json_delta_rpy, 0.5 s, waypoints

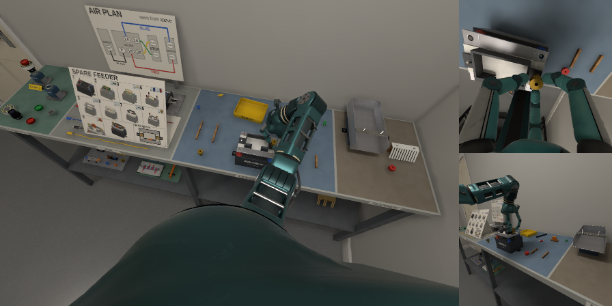R 525 -255 1008, 0 -1 -100, -61 -79 1, 28, tips 0 -22 152, 19 11 153, -19 11 152. Base. Camera 97 -11 1688, 51 -8 -86, -16 -99 0

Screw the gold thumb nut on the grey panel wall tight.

{"arm": {"position": {"x": 0.6, "y": 0.0, "z": 0.5}, "rotation": {"roll": 0.2, "pitch": -0.1, "yaw": 9.5}, "grip": 0.13, "thumb": {"thumb_x": 0.0, "thumb_y": 6.6, "thumb_z": 1.0}, "index": {"index_x": -3.0, "index_y": -2.1, "index_z": -1.1}, "middle": {"middle_x": 5.4, "middle_y": -2.8, "middle_z": 0.0}}, "base": {"forward": 0.1, "left": 0.0, "turn_left": 0.0}}
